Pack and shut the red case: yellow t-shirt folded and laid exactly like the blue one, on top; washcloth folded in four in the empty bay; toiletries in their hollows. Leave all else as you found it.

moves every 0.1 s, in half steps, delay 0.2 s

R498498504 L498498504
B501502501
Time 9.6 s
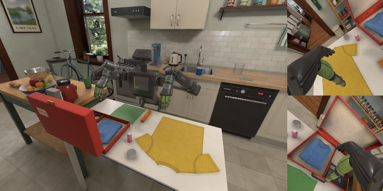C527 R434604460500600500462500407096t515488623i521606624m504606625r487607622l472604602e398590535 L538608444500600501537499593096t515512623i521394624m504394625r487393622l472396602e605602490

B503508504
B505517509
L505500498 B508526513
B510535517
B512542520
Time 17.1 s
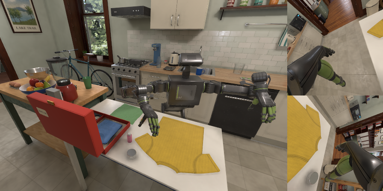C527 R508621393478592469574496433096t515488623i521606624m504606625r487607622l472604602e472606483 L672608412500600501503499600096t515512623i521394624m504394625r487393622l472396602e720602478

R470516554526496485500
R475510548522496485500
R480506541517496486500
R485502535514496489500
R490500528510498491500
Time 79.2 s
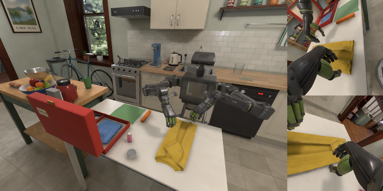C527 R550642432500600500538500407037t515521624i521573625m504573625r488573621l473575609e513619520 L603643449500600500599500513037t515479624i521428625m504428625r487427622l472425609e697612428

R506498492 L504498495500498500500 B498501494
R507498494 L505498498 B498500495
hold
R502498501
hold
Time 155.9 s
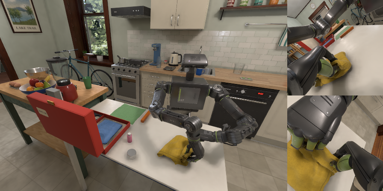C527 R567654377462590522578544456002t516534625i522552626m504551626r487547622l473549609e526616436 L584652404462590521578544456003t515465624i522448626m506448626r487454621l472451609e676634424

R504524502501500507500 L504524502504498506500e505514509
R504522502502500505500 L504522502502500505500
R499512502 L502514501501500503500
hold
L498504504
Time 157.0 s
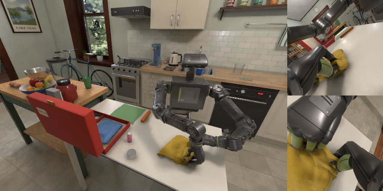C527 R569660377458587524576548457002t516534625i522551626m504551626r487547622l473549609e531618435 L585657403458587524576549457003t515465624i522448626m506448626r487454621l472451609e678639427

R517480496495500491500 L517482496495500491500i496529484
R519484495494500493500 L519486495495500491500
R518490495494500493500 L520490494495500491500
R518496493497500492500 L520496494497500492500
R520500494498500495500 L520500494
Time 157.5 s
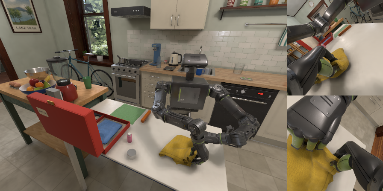C527 R573656375465591520580541455002t516534625i522552626m504551626r487547622l473549609e530617435 L590654401465592519580540455003t515465624i521448626m506448626r487454621l472451609e680634425

R520502494 L520502494
R520506494 L520504494
R520508494 L520508494
R518510495e521492496 L519510495
R515512496e517488496 L517512496
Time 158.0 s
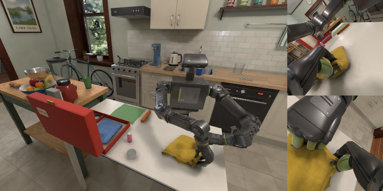C527 R579657373467593519581538455002t516534625i522552626m504551626r487547622l473549609e535617435 L596655399467593519581538455003t515465624i521448626m506448626r487454621l472451609e682633426

R512510497e517492496 L512512497
R510508498e517496496 L511508496
R507506499e511498500 L507504499
hold
L499500502
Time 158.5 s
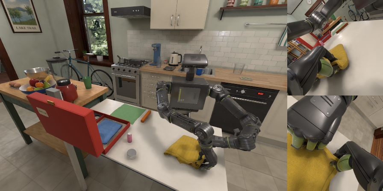C527 R583660371467593519581538454002t516534625i522552626m504551626r487547622l473549609e540615434 L600658398467593519581538455003t515465624i521448626m506448626r487454621l472451609e684634427

hold
Rt505546474i496472485l499501500
R501498503t503534484i497484492m501496496r499508501l498507501
R505498504t500505497i499509501m500513500r499518502l497521502
R505498502t498482500i499527501m500524501r499528502l499528501e504492500
R504500500t497476500i495526499m500525499r500524500e504488502
R503498499497500497500t498475500i497521497r501514498e496492500
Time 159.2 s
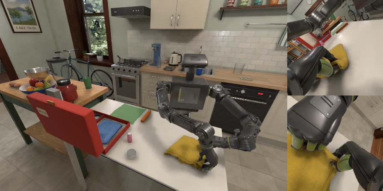C527 R584660371467593518581538454004t517536624i527553626m504556626r486555623l470557611e540615434 L600658397467593519581538455003t515465624i521448626m506448626r487454621l472451609e684634427

R504502502497500492500t500491500i497516497r501506498l502506498e487500501
R502502501496500489500t500499500i497512498m500505500
R503502499494500489500t500503500i498509499
R504500500494500489500t500502500i499506500
R504500502495500491500i499504501e484504502
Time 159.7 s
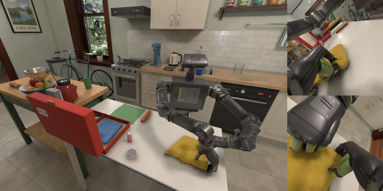C527 R585660370471594516582533454053t515512624i520581623m504580625r487579622l472580609e538613434 L600658398467593519581538455003t515465624i521448626m506448626r487455621l472451609e684635427

R504500502495500491500i500501501
R504498500496500494500i500500501m500500501
R504498500496500494500i500498501m500498500
R504498500496500494500i501498501
R503498499498500495500i502496501
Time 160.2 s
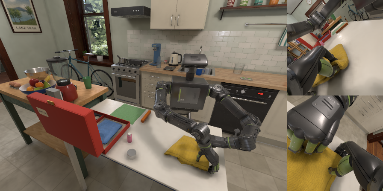C527 R587661369479597512585524452054t515514624i519585624m504582625r487580622l472581609e533615435 L600658397467593519581538455003t515465624i521448626m506448626r487455621l472451609e684634427

R502498501498500495500i502496501m500499500
R502498501
hold
hold
R499494502
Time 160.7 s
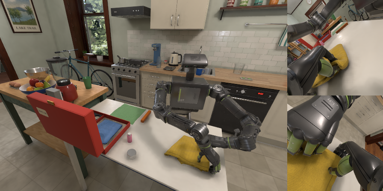C527 R588661369484598509586519452051t515514624i521580626m504579625r487580622l472581609e532616435 L600658397467593519581538455003t515465624i521448626m506448626r487455620l472451609e684634427

R501486503
R502478501
R502476501
R501476503
R501474503
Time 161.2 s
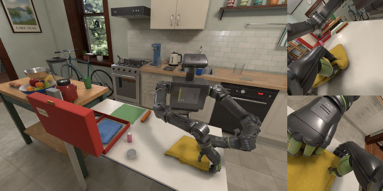C527 R589659369484598509586519452050t515514624i521580626m504579625r487580622l472581609e533615435 L600658397467593519581538455003t515465624i521448626m506448626r487455620l472451609e684634427

R499472502498500499500
R487470505496500494500
R476466509495500491500
R468464512494500489500
R468464514494500489500
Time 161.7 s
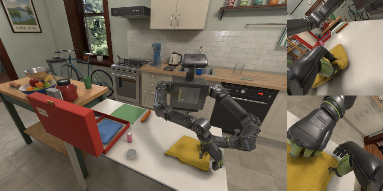C527 R589652369485599508586517452050t515514624i521580626m504579625r487580622l472581609e531612435 L600658397467592519581538455003t515465624i521448626m506448626r487455620l472451609e684634427

R456478520495502491500
R447492527496504494500
R440500533498504495500
R442498533500504496500
R442498533499504497500
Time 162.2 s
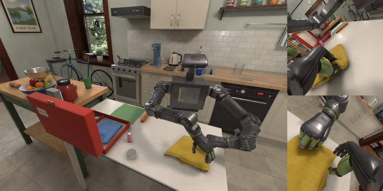C527 R578646373493600503586507450050t515514624i521580626m504579625r487580622l472581609e516615439 L600658397467593519581538455003t515465624i521448626m506448626r487455620l472451609e684634427

R443498532497504497500
R441500531498504495500
R443500532500504496500
R443500532499506497500
R446498529497506497500
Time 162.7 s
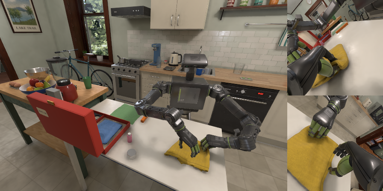C527 R563646381498600501584502446050t515514624i521580626m504579625r487580622l472581609e500619449 L600658398467593519581538455003t515465624i521448626m506448626r487455620l472451609e684634427

R467498521
hold
hold
R500498500
hold
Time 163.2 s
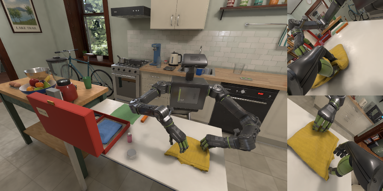C527 R552646386500600499582499443050t515514624i521580626m504579625r487580622l472581609e491621456 L600658398467593519581538455003t515465624i521448626m506448626r487455620l472451609e684634427

R499498502
hold
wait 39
R501506503499498497500t500494500i500506500m500506500r500506500l500506500
R501514503497494497500t500490500i500510500m500510500r500510500l501507500
R501516503497494497500l501506500
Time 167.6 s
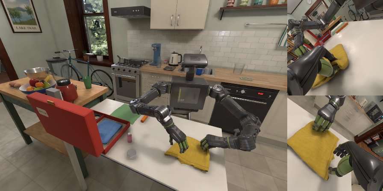C527 R552646386500600500583500444050t515514624i521580626m504579625r487580622l472581609e491621456 L600658398467593519581538455003t515465624i521448626m506448626r487455620l472451609e684634427

R502514501497494497500
R503516503498494495500
R503516503496494494500l500501500
R501516503495494496500l499502500e495506507
R502516501497496497500e498508505
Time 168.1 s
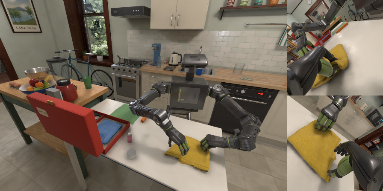C527 R553651386504600498585496448070t515504624i521589626m504589625r487589622l473589609e490625458 L600658397467593519581538455003t515465624i521448626m506448626r487455620l472451609e684634427

R502514501499498497500l500501500e501510503
R501516503e501510503
R501516503
R501516503
R502514501
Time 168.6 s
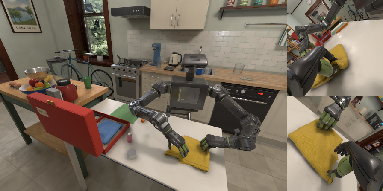C527 R553656386507600496587492451070t515504624i521589626m504589625r487589622l473591609e490627459 L600658397467593519581538455003t515465624i521448626m506448626r487455620l472451609e684634427

R500514500
R499512502
R501506503
R501502503
R502502501
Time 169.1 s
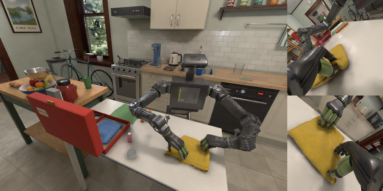C527 R553660386507600496587492451070t515504624i521589626m504589625r487589622l473592608e490630460 L600658397467593519581538455003t515465624i521448626m506448626r487455620l472451609e684634427

R500504500
R499504502
R499504502
R501504503
hold
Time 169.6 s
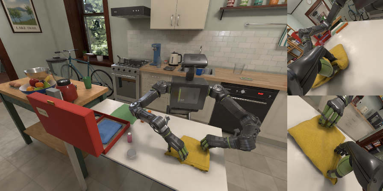C527 R553661386507600496587492451070t515504624i521589626m504589625r487589622l473592608e490630460 L600658397467593519581538455003t515465624i521448626m506448626r487455620l472451609e684634427

hold
hold
hold
Rt501500500
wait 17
Rt501500501
hold
hold
Rt501502500m500499500r500496500l500495501
Rt501509500i500497500m500497500
Rt501518499i500492500m500495500
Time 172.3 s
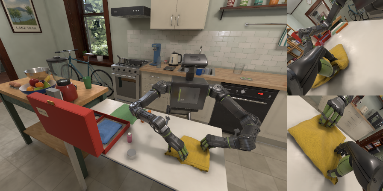C527 R553662386507600496587492451070t515504625i521590626m504589625r487589622l473591608e490630460 L600658398467593519581538455003t515465624i521448626m506448626r487455620l472451609e684634427

Rt501520499i500490500m500494500r500498500
Rt500512499m500494500r500495500l500496500
Rt500505499i500493499m500492499r500490500l500491500
Ri500494499m500492499r500489500l500489500
Rt500499500m500494500r500491500l500492500
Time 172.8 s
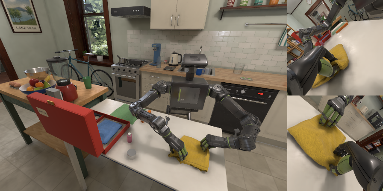C527 R553662386507600496587492451042t516524624i521580626m504581625r487582622l473584610e490630460 L600658397467593519581538455003t515465624i521448626m506448626r487455620l472451609e684634427

Rt500498500r500494500l500495500
Rm500498500l500497500
Rm500498500r500498500l500498500
Rt500506500i500495500m500497500
R500498500t501521495i500487498m500493499r500499500l500499500
R503498499498500499500t503536486i500479495m500488497r500498500l500498500
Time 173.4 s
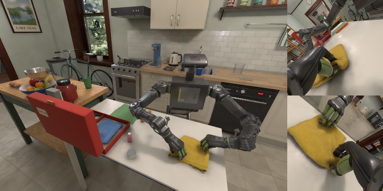C527 R553662386507600496587492451036t516523623i521576625m504574625r487570622l472572610e490631460 L600658398467593519581538455003t515465624i521448626m506448626r487455620l472451609e684634427

R505498498t504534485i499479494m500487497r500496500l500496500
R505498498499500497500t502516493i499487496r500494500l500494500
R505498498t501505498i500491498m500495499r500494500l500494500
R506500501t500499501i500494499m500496500r500495500l500495500
R506500501498500499500t500495502i500496500m500497500r500496500l500496500
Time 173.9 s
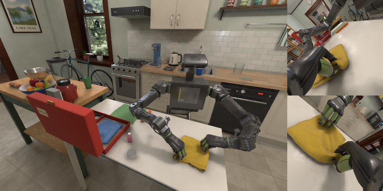C527 R554662386508600495587491451004t516545618i520564624m504564624r487566622l472568610e490631460 L600658398467593519581538455003t515465624i521448626m506448626r487455620l472451609e684634427

R505498498499500497500t499494503i500498500
R505498498499500497500t499495503i500500501r500498500l500498500
R505498498499500497500t499495502m500500501
R505498498497500497500r500498500l500498500
R505500498
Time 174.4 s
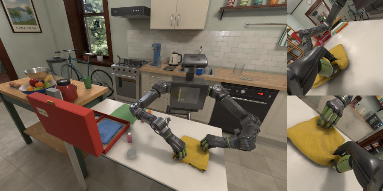C527 R556662385510599495587489451009t516537622i521562624m504561624r487560622l472562610e491631460 L600658398467593519581538455003t515465624i521448626m506448626r487455620l472451609e684634427

R504500500497500497500t500498501m500499500
R504500500
R504500500499500497500i500501500
R504500500499500497500r500499500l500499500
hold
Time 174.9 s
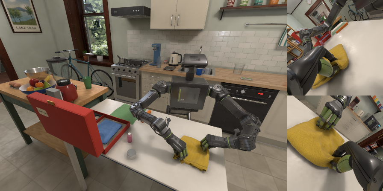C527 R557662384513599493586486451013t515534624i521562625m504561625r487558622l472560610e491632460 L600658398467593519581538455003t515465624i521448626m506448626r487455620l472451609e684634427

Rt500499500
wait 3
R499494502t500503500i500498500m500499500
R499486502t502516495i500491498m500495499
R502482501t504531486i500484494m501491496
R502484501t505538478i499479491m501488495r500499500l500499500
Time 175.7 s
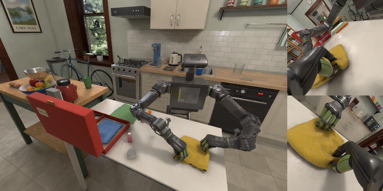C527 R557661384514599493586485452013t515533624i521563625m504561625r487557622l472559610e491633460 L600658398467593519581538455003t515465624i521448626m506448626r487455620l472451609e684634427

R501488503i499479491r500498500
hold
R499496502t506535479i500478491m500488495r500498500l501498500
Ri497478490m500487494r500498500
Rt504536478i495478490r500498500l500497500
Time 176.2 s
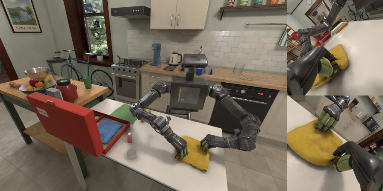C527 R558659384514599492586484452003t517541622i523559625m504559625r487556622l472558610e491631459 L600658398467593519581538455003t515465624i521448626m506448626r487455620l472451609e684634427

Ri498476490m501487495r500498500
Rt506536478
hold
Rt506536478i502474489m502487494r500499500l500499500
hold
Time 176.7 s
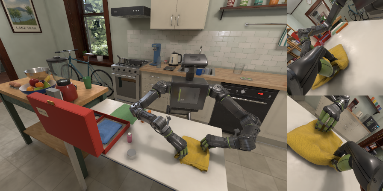C527 R557659384514599493586484452001t515542622i517560625m503557625r487553622l472555610e491631459 L600658398467593519581538455003t515465624i521448626m506448626r487455620l472451609e684634427

Rt505537478m502487494r500499500
Rt504537477i498474488m502486494r500498500l501499500
hold
R502494501498500499500t503538477i497473488m501486493l500498500
R502488501497500497500
